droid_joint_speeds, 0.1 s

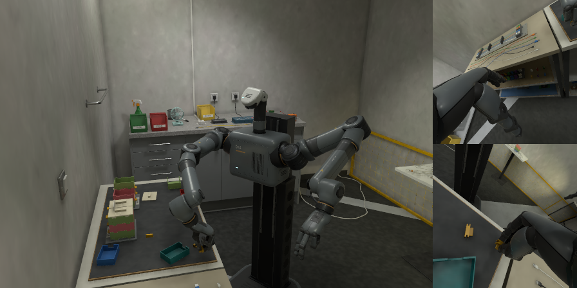R joints 91 12 -87 48 131 -83 -98, 564 80 881, 8 -6 -99, -82 56 -10, 3, tips 16 36 123, 24 55 124, 6 56 124, -13 41 58. L joints 50 136 -73 134 102 -23 10, 421 468 975, 0 0 -100, -100 9 0, 96, tips 17 13 122, 29 -106 123, 6 -107 125, -13 -40 67. Torso joints 622. Base. Camera 1412 898 1681, -72 -63 -29, -65 76 -1

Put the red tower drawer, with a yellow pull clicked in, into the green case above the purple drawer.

[0.21, 0.88, -0.17, 1.34, 0.19, 0.55, 0.64, 1.00, 0.000, 0.000, 0.000, 0.000, 0.000, 0.000, 0.000, 0.000, 0.000, -0.001, 0.008, -0.016, 0.00, 0.00, 0.00, 0.00, 0.00, 0.00, 0.00, 0.00, 0.000, 0.000, 0.000, 0.000, 0.000, 0.000, 0.000, 0.000, 0.000, 0.000, 0.000, 0.000, 0.001, 0.000, 0.000, 0.00]
